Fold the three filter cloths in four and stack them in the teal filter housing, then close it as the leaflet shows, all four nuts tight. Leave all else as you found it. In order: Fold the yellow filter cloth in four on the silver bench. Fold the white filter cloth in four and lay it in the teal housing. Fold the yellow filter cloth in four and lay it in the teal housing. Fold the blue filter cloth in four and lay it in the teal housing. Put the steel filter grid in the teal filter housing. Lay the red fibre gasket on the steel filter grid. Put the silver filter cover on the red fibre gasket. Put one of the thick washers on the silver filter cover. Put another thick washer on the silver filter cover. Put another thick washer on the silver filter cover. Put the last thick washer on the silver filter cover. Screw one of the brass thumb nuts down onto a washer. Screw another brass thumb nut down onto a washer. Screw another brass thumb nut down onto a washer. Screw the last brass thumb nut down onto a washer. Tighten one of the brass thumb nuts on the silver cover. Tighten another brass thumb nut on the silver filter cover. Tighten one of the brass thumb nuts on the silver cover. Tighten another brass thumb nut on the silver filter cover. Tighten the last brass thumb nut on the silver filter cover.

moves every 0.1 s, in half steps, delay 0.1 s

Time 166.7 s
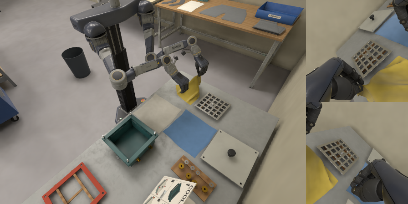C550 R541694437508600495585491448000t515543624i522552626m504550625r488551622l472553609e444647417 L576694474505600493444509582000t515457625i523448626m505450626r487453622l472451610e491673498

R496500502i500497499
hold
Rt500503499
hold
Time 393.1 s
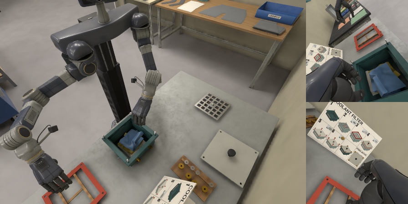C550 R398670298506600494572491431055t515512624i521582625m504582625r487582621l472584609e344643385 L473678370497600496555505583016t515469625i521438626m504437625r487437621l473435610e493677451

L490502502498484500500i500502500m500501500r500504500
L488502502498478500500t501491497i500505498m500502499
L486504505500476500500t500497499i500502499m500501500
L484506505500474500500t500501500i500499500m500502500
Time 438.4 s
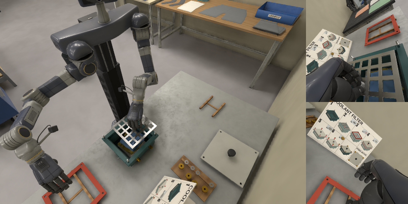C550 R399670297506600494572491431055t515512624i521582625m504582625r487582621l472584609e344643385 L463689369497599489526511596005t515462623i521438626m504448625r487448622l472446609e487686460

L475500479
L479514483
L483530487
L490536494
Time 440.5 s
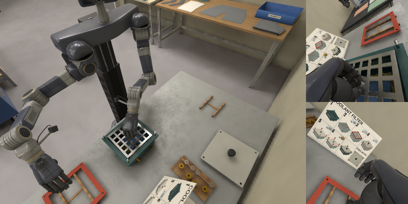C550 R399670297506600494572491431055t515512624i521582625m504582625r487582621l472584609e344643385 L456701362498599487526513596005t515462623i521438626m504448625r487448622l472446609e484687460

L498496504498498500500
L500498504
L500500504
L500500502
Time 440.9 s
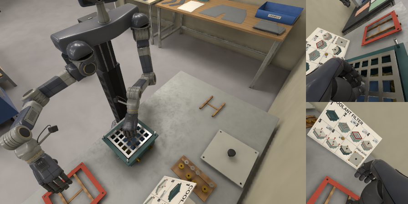C550 R399670297506600494572491431055t515512624i521582625m504582625r487582621l472584609e344643385 L456702362498599486524514596005t515462623i521438626m504448625r487448622l472446609e484687461

L500502502
L500502504
L500502504
L500502504t505467483m501502499
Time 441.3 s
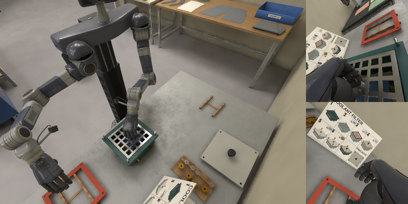C550 R399670297506600494572491431055t515512624i521582625m504582625r487582621l472584609e344643385 L456703362499599487524513596005t515462623i521438626m504448625r487448622l472446609e484688461

L500502504
L500502504
L500502504
L500504504
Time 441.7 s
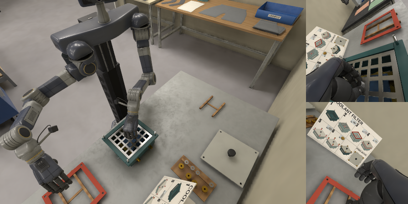C550 R399670297506600494572491431055t515512624i521582625m504582625r487582621l472584609e344643385 L456705362499599486524514596005t515462623i522438626m504448625r487448622l472446609e484688462

L500502504
L500502504
L500502502498498500500
L500504504
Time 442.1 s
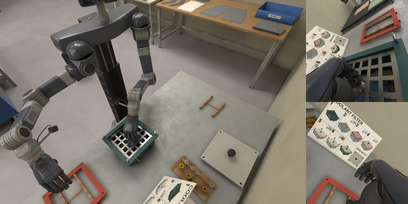C550 R399670298506600494572491431055t515512624i521582625m504582625r487582621l472584609e344643385 L456706362499599486524514596005t515462623i522438626m504448625r487448622l472446609e484689463

L500494504500500500500
hold
hold
hold
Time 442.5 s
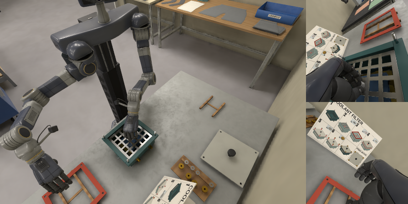C550 R399670297506600494572491431055t515512624i521582625m504582625r487582621l472584609e344643385 L456706362499599486524514596005t515462623i522438626m504448625r487448622l472446609e484689463

hold
hold
L498496502
L498498502
L500500504
L500500504
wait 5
L500494504
hold
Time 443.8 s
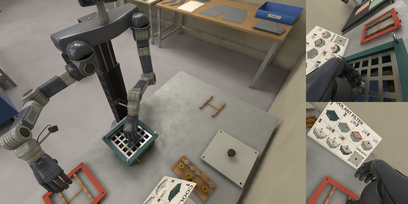C550 R399670298506600494572491431055t515512624i521582625m504582625r487582621l472584609e344643385 L456706362499599486524514596005t515462623i522438626m504448625r487448622l472446609e484689463

hold
hold
L500494504
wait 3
L500498502500500500500t503476489i498524489
Lt501493498i499507498m500501500
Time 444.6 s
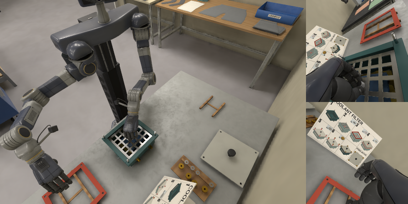C550 R398670297506600494572491431055t515512624i521582625m504582625r487582621l472584609e344643385 L456706362499599486524514596005t515462623i521438626m504448625r487448622l472446609e484689463

Lt500501500i501499500m500499500r500499500l500499500
Lt499502500i503499500m500497500r500497500l500497500
Lt499502500i501498500m500495500r500496500l500496500
Lt499503499i501497499m500493500r500494500l500494500
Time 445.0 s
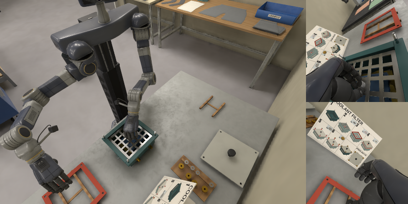C550 R399670298506600494572491431055t515512624i521582625m504582625r487582621l472584609e344643385 L456706362499599486524514596010t515465623i521435626m504446624r487446622l472445609e484689463

Lt500511500i501491499m500485500r500489500l500486500
Lt500510501i500495499m500485500
Lt500507501i500499500m500490501r500490500l500491500
Lt500502501m500498501
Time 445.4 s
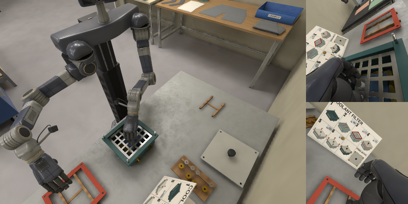C550 R398670298506600494572491431055t515512624i521582625m504582625r487582621l472584609e344643385 L456706362499599486524514596030t515474624i521428625m504430625r487435622l472431609e484689463

Li500502500
Lm500502500
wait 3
Lt499502500
hold
hold
R502498508500494500500t500504500i500496500m500496500r500496500l500496500 L500496504t499507501i500495500m500495500r500495500l500494500
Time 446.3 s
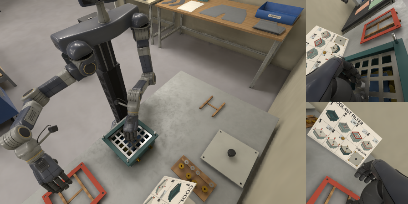C550 R398670298506600494572491431055t515512624i521582625m504582625r487582621l472584609e344643385 L456706362499599486524514596029t515475624i521431625m504431625r487431622l472429609e484688463

R506498512500488500500t500507500i500497500m500498500 L500490502t499513500i500492500m500491500r500491500l500491500
R513500516502482502500t500503500i500497500m500497500r500497500 L500478502t500512500
R515500521502476502500t500506500i500497500m500498500 L500466502t500504500l500496500
R517500527500470502500t500499500i500499500 L500464502t501499500
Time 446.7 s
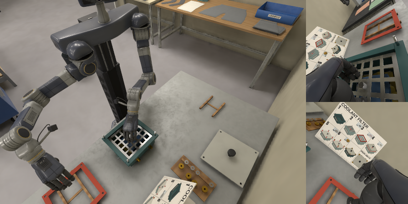C550 R400671300506600495579493439047t515517624i521579625m504579625r487579621l472580609e345644384 L456703362499599486524513596049t515486624i521423625m504423625r487422622l472421609e484688462

R521502531502468502500 L500466504500502500500
R525504533502468502500 L502468506500504500500
R527504533500466502500e510502490 L506470508502506500500
R527504535500466502500e508496490 L506472510504510500500
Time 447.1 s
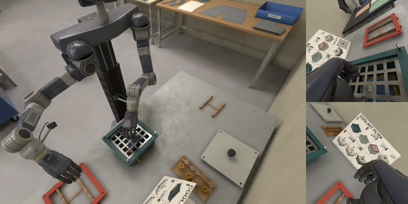C550 R405672306505600497591494460046t515516624i521578625m504577625r487579621l472580609e347645382 L456696362498599487526513596047t515485624i521423625m504422625r487422622l472420609e484686459

R527504537502468502500 L506476512506512500500
R530506539502468502500 L509478514506512500500
R532508541500466502500 L511480516506512500500
R532506541500466500500 L513482516504514500500
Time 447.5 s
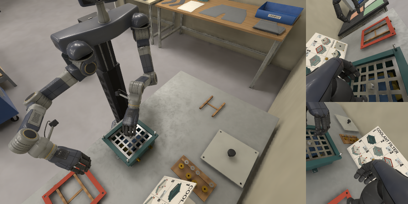C550 R411673312504600499598496481046t515516624i521578625m504577625r487579621l472580609e349645380 L458692364498600490533510594047t515485624i521423625m504422625r487422622l472420609e486684457

R532506541500468500500 L513484516504514500500
R532508541500468502500e513500485 L515488517504512500500
R534508543500466502500e513498485 L515490519504512498500
R534508543500468502500 L517492523502512498500
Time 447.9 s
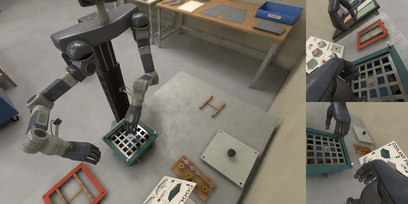C550 R419675322503600500599497510046t515516624i521578625m504577625r487579621l472580609e351646378 L461689367497600494543506590047t515485624i521423625m504422625r487422622l472420609e488682455

R534512545500468502500 L521490525502512498500
R536512545500466502500 L523492529504514498500
R536512545500466502500 L525492531504514498500
R538512547500468500500e519500483 L527492533502514500500
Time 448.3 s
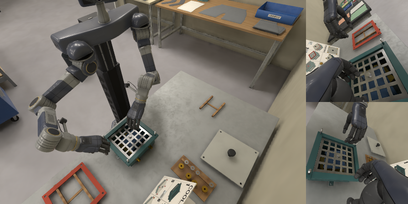C550 R426678331502600500594498535046t515516624i521578625m504577625r487579621l472580609e355648375 L466687373499600497552504585047t515485624i521423625m504422625r487422622l472420609e491682456

R538514549500468500500 L529494535502516500500
R538514549500468502500 L530496539504516498500
R538514549500468502500 L532494539504516498500
R536514547500470500500 L531496537502514498500
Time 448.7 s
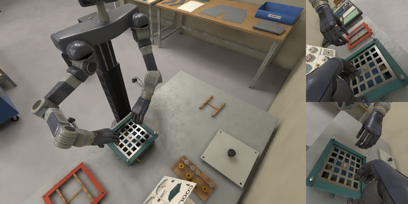C550 R435681341500600501583499556046t515516624i521578625m504577625r487579621l472580609e359649372 L472686380499600499562501579047t515485624i521423625m504422625r487422622l472420609e494683458

R534512541500474500500 L529496535502512498500
R525510533498478500500e520500487 L523498529502510500500
R517506525498484500500 L517498521502508500500
R509502516 L509500514
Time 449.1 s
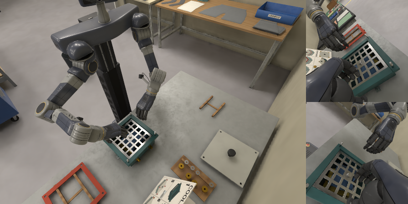C550 R441684348500600500570500571046t515516624i521578625m504577625r487579621l472580609e364650369 L478685387500600500568500573047t515485624i521423625m504422625r487422622l472420609e497684461

L502498506500502500500
hold
hold
hold
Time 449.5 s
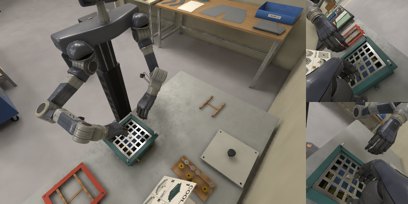C550 R442685349500600500569500572046t515516624i521578625m504577625r487579621l472580609e365650368 L479685387500600500569500572047t515485624i521423625m504422625r487422622l472420609e498684461

hold
B500498500
L498500504 B500493500
B500486500
B500478500
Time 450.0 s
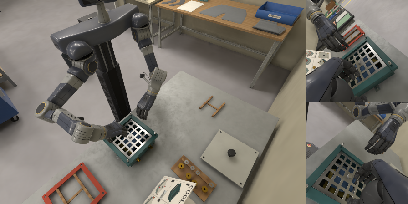C550 R441684348500600500569500572046t515516624i521578625m504577625r487579621l472580609e364651368 L478685386500600500569500572047t515485624i521423625m504422625r487422622l472420609e497684460

B500470500
B500463501
B500458501
B500453500
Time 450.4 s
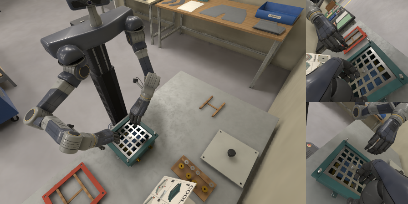C550 R431684338500600500569500572046t515516624i521578625m504577625r487579621l472580609e355651359 L468685376500600500569500572047t515485624i521423625m504422625r487422622l472420609e488684452

B500448500
B500444501
B500442501
B500440500
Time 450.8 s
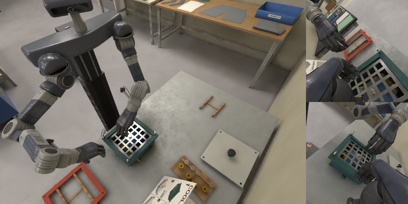C550 R415684321500600500569500572046t515516624i521578625m504577625r487579621l472580609e340651342 L452685359500600500569500572047t515485624i521423625m504422625r487422622l472420609e473684436

B500439500
B500439501
B500441501
B500443501
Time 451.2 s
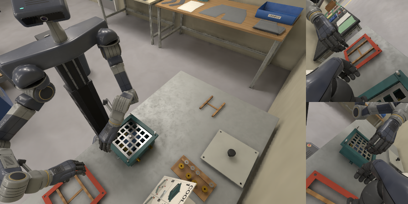C550 R397685302500600500569500572046t515516624i521578625m504577625r487579621l472580609e322651323 L433685340500600500569500572047t515485624i521423625m504422625r487422622l472420609e455684417

B500446500
L502498504 B500449500
B500454501
B500460501
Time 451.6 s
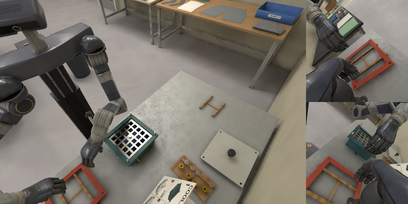C550 R381685285500600500569500572046t515516624i521578625m504577625r487579621l472580609e305650306 L417685323500600500569500572047t515485624i521423625m504422625r487422622l472420609e438684399

B500466500
B500473500
B500480500
B500488500
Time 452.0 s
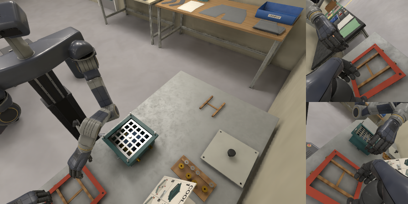C550 R372685275500600500569500573046t515516624i521578625m504577625r487579621l472580609e295650294 L408685313500600500569500573047t515485624i521423625m504422625r487422622l472420609e428684388

hold
hold
hold
hold
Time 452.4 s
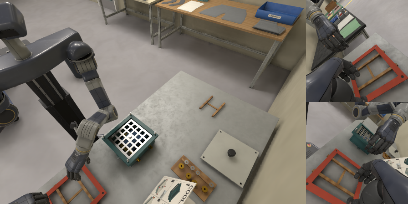C550 R371684274500600500569500573046t515516624i521578625m504577625r487579621l472580609e293650292 L407685312500600500569500573047t515485624i521423625m504422625r487422622l472420609e425684386

hold
hold
hold
hold
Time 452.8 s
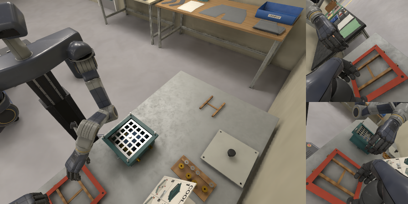C550 R370685273500600500569500573046t515516624i521578625m504577625r487579621l472580609e293651292 L407685312500600500569500573047t515485624i521423625m504422625r487422622l472420609e425684386

hold
R498510502t500502500i500499500m500499500r500496500l500496500 L498510504t500496500i499502500m500501500r500504500l500503500
R494524502t501509499i500495499m500497499 L494522502t501484498i499508499m500505499
R492538502t500502500i500499500m500499500 L492536500t500494499i500503499m500502499
